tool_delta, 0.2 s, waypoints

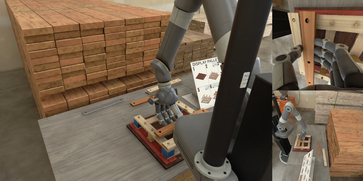R 160 594 764, 17 96 -22, -51 28 81, 34, tips 0 -59 178, 30 -3 168, 0 -3 167, -30 -3 167. Base. Camera 701, 0 48 88, 100 0 0

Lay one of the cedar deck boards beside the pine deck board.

R499501503500500500485t500518500i500494497m500493496r500493496 B500500500
